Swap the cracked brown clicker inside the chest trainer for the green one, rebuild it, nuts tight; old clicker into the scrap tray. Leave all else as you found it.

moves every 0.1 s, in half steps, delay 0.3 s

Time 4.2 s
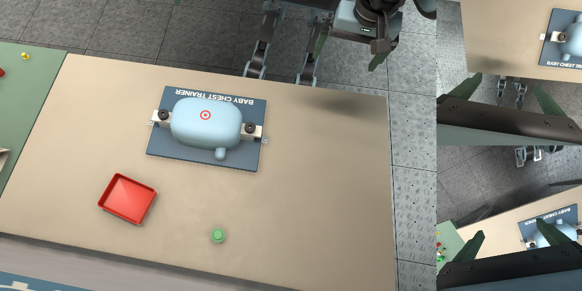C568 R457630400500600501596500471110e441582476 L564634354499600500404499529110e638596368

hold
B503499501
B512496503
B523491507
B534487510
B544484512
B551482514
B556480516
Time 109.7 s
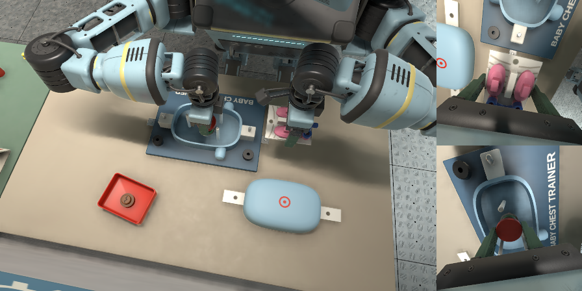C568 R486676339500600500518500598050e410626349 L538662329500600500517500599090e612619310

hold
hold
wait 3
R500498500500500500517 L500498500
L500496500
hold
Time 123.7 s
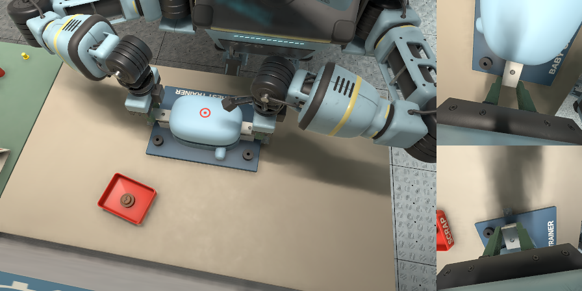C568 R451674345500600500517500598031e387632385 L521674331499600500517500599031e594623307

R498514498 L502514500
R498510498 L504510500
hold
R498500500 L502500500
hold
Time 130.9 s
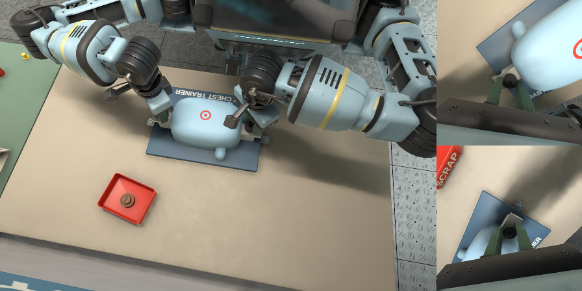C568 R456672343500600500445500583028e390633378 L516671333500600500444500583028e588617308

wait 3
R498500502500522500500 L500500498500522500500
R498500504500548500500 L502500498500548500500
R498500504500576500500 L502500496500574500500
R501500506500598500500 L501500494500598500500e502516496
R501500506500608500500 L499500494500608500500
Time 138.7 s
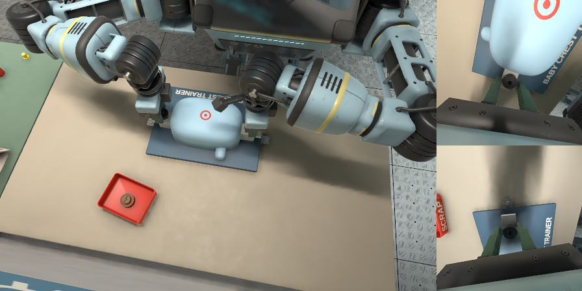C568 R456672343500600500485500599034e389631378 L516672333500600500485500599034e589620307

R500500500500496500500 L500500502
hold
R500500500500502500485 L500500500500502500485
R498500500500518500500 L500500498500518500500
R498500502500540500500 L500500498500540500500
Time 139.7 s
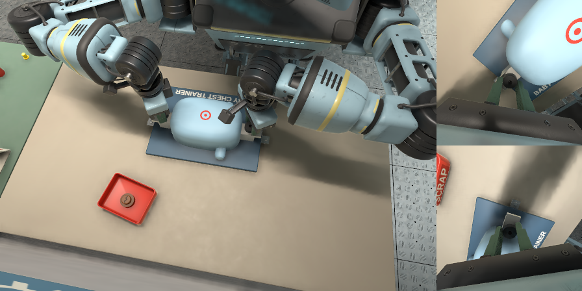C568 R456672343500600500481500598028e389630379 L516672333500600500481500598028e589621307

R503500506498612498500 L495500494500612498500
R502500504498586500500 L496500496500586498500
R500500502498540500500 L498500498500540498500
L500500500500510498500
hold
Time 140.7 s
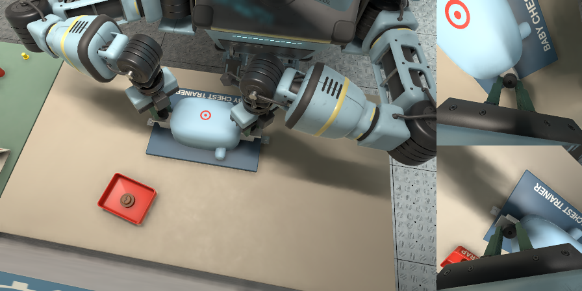C568 R457672345500600501580499560028e389629379 L516672331499600500579501561027e588625307

R497498494500390502500 L503500506500390500500
R497500494500388500500 L501500506500390500500
R499500494500388500500e502502498 L500500504500390500500e499478506
R502500496500392500500 L498500504500390500500
R504500498500424500500 L498500504500422500500
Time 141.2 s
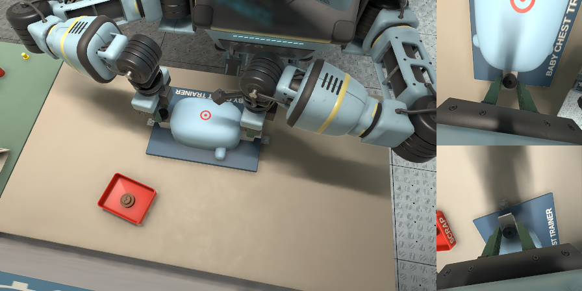C568 R456672344500600500508500600034e389631379 L516672332500600500507500600033e588621307

R502500498500468500500 L500500502500468500500
hold
hold
R498500502500522500485 L500500500500522500485
R498500502500546500500 L500500498500548500500
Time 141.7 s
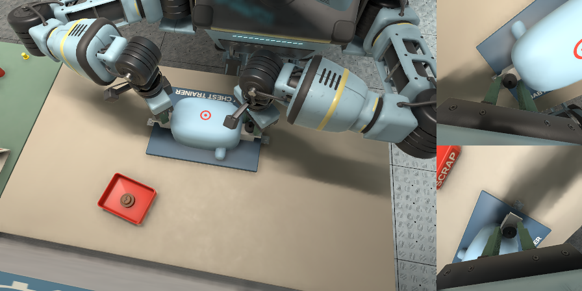C568 R456672343500600500445500583034e389631378 L516672333500600500444500583033e588618308

R498500504500576500500 L502500496500576500500e504512498
R499500506500600500500 L501500494500598500500
R499500506500610500500e499488506 L499500494500610500500
R501500506500612500500 L499500494502612500500
R503500506500610500500 L497500494502610498500e496512498
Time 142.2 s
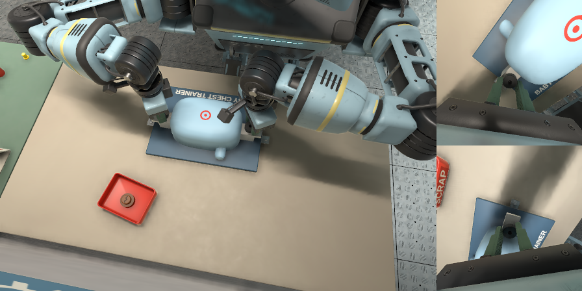C568 R456672343500600500485500599028e389631379 L516672333500600500484500599027e589621307

R503500506500608500500 L495500494502610498500
R502500504498578500500 L498500496502578498500
R500500502498534500500 L498500498502532498500
L500500500
hold
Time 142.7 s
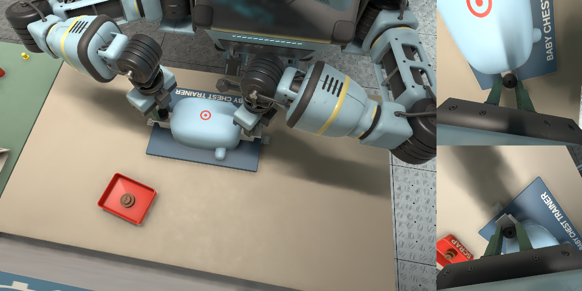C568 R457672345500600500576500565028e389629379 L516672331499600500576501565027e588625307

R500500500500498500510 L500500500500498498510
R498500500500482500507e498492504 L500500500500484498507
R498500498498462500500 L500500502502462498500
R498500496498434500500 L502500504502434500500
R498500496500406500500 L505502506500406500500e506482501
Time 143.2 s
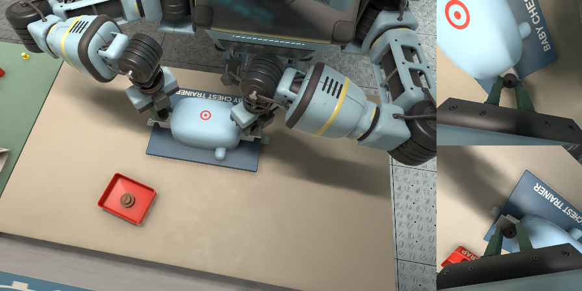C568 R457672345500600501580499560036e389629379 L516672331499600499580501561037e588625307

R497500494500394502500 L503500506500392500500
R497500494500388502500 L501498506500388500500
R499500494500388500500e504504496 L501500506500390500500
R501500494500390500500 L500502504500390500500
R502500496500410500500 L498500504500410500500
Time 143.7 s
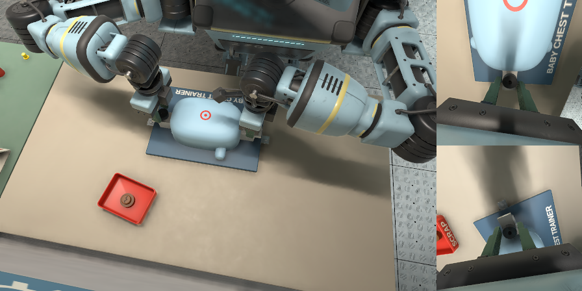C568 R456672344500600500514500599035e389631379 L516672332500600500513500599034e589621307

R502502500500454500500 L498500502500454500500
R500500500
hold
hold
R500500500500522500484 L502500498500522500484e504498500
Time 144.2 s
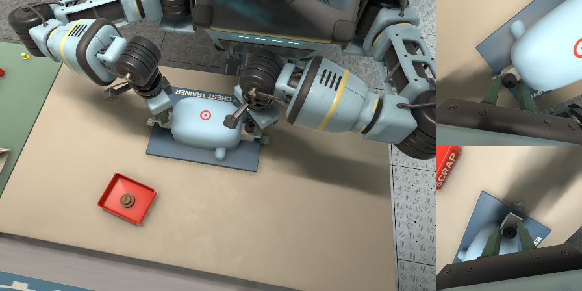C568 R456672343500600500444500583035e389632378 L516672333500600500444500583034e588619308

R498500502500548500500 L502500498500548500500
R498500504500576500500 L502500496500576500500
R499502506500598500500 L501500494500598500500
R501502506500608500500e497492506 L499500494500608500500e498514496
R501502506500610500500 L499500494500610498500
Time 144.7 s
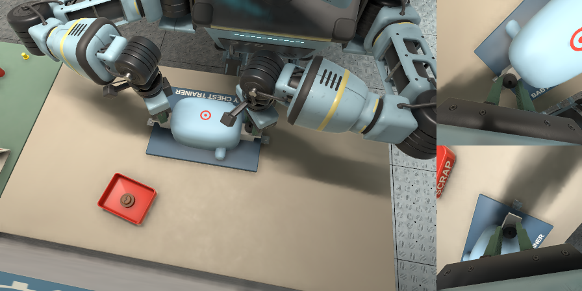C568 R456672343500600500467500594028e389631379 L516672333500600500466500594027e589620307

R503502506500610498500 L497500494500612498500
R505502506500610498500e500492502 L497500494502610498500e496514498
R502502504500578500500 L498500496500576498500
R502502502500534500500 L500500498500532498500
R500502500
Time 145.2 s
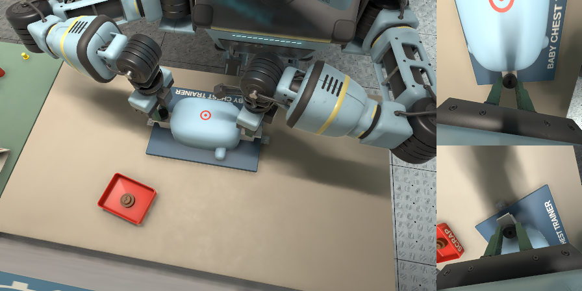C568 R457672345500600500564500577028e389629379 L516672332499600500564501577027e588625307

hold
R500502500500498500510 L500500500500500498510
R500502500500484500507 L500500500500484498507
R498502498500462500500 L502500502500462498500
R498500496500434500500 L502500504500434500500
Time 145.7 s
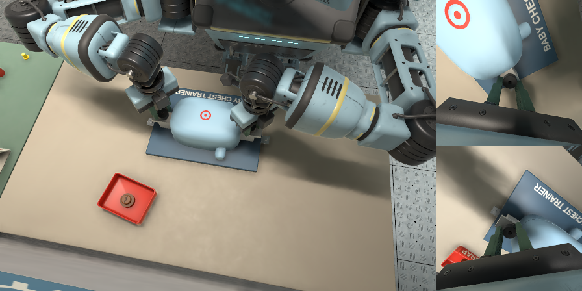C568 R457672345500600500581500559028e389629379 L515672331499600500580501559027e588625307

R498498496500406500500 L502500504500408500500e504484502
R497498494500392500500 L502500504500394500500
R497500494500390500500e500502500 L503500506500388500500
R499500494500390500500 L501500506500388500500
R502500496500388500500 L499500506498390500500e498474504
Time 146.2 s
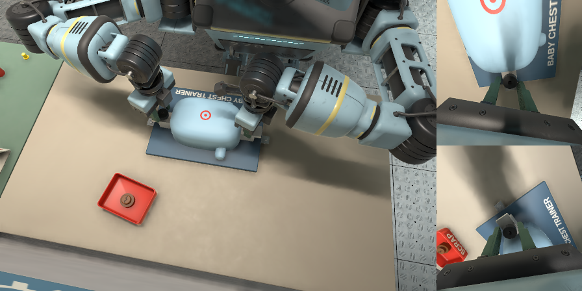C568 R456672344500600500534500594035e389630379 L516672332500600500534500594034e588622307

R502500496500410500500 L498500504498412500500
R502500498500454500500 L498500502500454502500
L500500500
hold
hold
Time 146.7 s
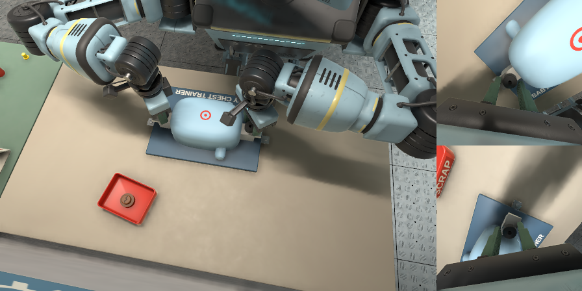C568 R456672343500600500446500584035e389631378 L516672333500600499446501584034e588618308

R498500502500522500484 L500500500500522500484
R498500502500548500500 L500500498500548498500
R498500502500576500500 L502500496500576498500
R499500506500600500500e500490504 L501500494500598500500
R501500506500608500500 L499500494500608498500
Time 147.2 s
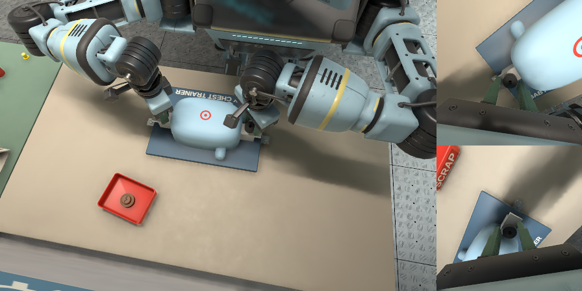C568 R456672343501600500454500589029e389631378 L516672333500600500454500589028e588619308

R501500506500610500500 L499500494500612498500e496514498
R503500506500612500500 L497500494502612500500
R503500506500610500500 L495500494500610498500
R502500504500578500500e498492504 L498500496500578498500e496506498
R500500502500534500500 L498500498502532498500
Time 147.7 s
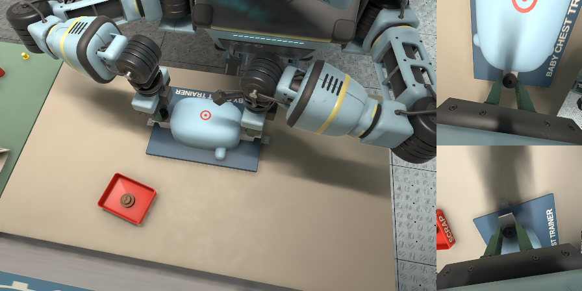C568 R456672344500600500546500589028e389630379 L516672332500600500546500589028e589624307

L500500500500506498500
hold
R500500500500498500510 L500500500500498498510
R498500500500484500506 L500500500500484498506
R498500498500462500500 L502500502502462500500
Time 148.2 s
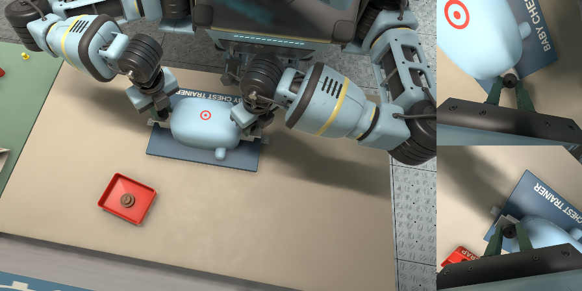C568 R457672345500600500581500558028e389629379 L515672331499600500581501559028e588625307

R498500496500434500500 L502500504500434500500
R498500496500406500500 L502500504500406500500e502484502
R498500496500392500500e500504500 L503500506500394500500
R497500494500388500500 L503500506500390500500
R499500494500390502500 L501500506500388500500
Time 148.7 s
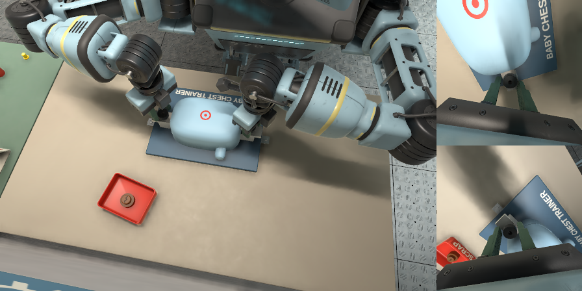C568 R456672344500600500554500584034e389630379 L516672332500600500553500585034e588623307

R501500494500390502500e503502492 L498502504500388500500
R504500496500410500500 L498500504498410500500
R502500498500454500500 L500500504500454500500
R500500500500488500500 L500500502
hold
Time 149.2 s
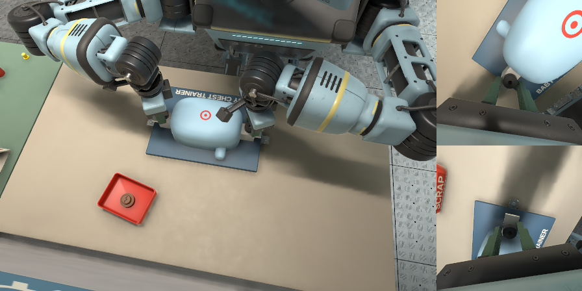C568 R456672343500600500455500589034e390631378 L516672333500600500454500589034e588619308

hold
R498500502500522500485 L500500498500522500485
R498500502500548500500 L502500496500548500500
R498500504500576500500 L502500496500576500500e502510496
R499500506498598500500e499490506 L501500494500598500500
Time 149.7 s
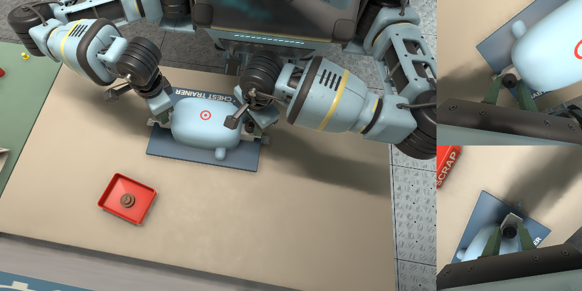C568 R456672343500600500446500584034e389631378 L516672333500600500446500584032e588619308

R501500506500610500500 L499500494500610500500
R501500506498610500500 L499500494500610500500
R503500506498612500500 L497500494502612500500e498516498
R503500506498610500500 L495500494502610498500
R502500504498578500500e496494504 L498500496500578498500
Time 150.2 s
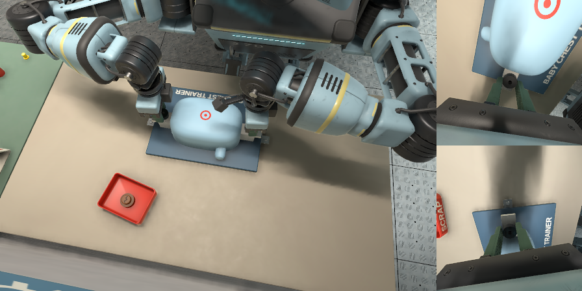C568 R456672344500600500527500596028e389630379 L516672332500600500526500596028e589624307

R500500502498532500500 L498500498500532498500
L500500500
hold
R500500500498498500510 L500500500500498498510
R498500500498484500506 L500500500500484498506
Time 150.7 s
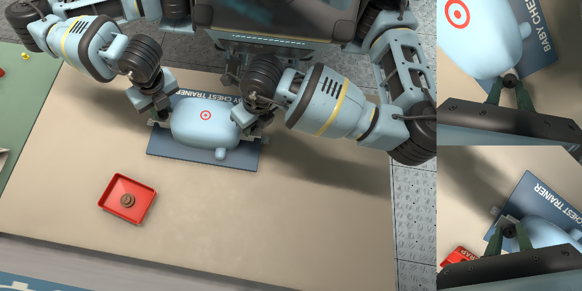C568 R457672345500600501581500558028e389629379 L515672331499600500581501559028e588626307

R498500498498462500500 L502500502500462498500
R498500496500432500500 L502500504500434500500e502484502
R498500496500406500500 L502500504500406500500
R498500496500394500500e498502502 L503500506500392500500
R497500494500390502500 L503500506500390500500
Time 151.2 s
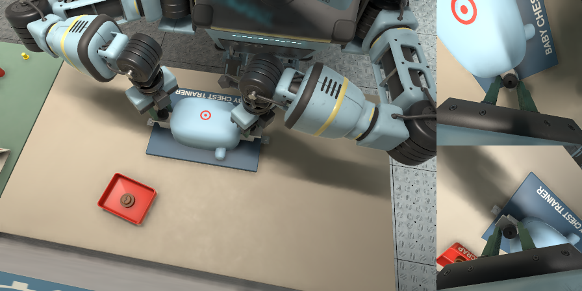C568 R457672345500600500568500574034e389630379 L516672332500600500567500574034e588624307

R499500494500388502500 L501500506500390502500
R501502494500388500500 L498500504500388502500e498480504
R502500496500410500500 L498500504500410500500
R502500498500454500500 L498500502500454500500
hold
